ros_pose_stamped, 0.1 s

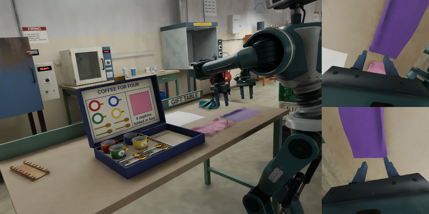R 412 -279 86, -11 6 -99, 99 5 -11, 48. L 448 -56 85, -11 -6 -99, -99 -6 12, 48. Base. Camera -377 1126 449, 75 -62 -24, -66 -75 -10
right_pose: {position: {x: 0.4120, y: -0.2794, z: 0.0858}, orientation: {x: -0.689, y: -0.722, z: 0.016, w: 0.062}}
right_gripper: {position: 0.0481}
left_pose: {position: {x: 0.4482, y: -0.0560, z: 0.0852}, orientation: {x: 0.728, y: -0.682, z: -0.022, w: 0.060}}
left_gripper: {position: 0.0478}
base: {forward: 0.0000, left: 0.0000, turn_left: 0.000}

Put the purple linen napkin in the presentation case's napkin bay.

right_pose: {position: {x: 0.3902, y: -0.2720, z: 0.0872}, orientation: {x: -0.638, y: -0.769, z: 0.007, w: 0.045}}
left_pose: {position: {x: 0.4586, y: -0.0621, z: 0.0868}, orientation: {x: 0.773, y: -0.633, z: -0.011, w: 0.042}}
base: {forward: 0.0000, left: 0.0002, turn_left: 0.000}
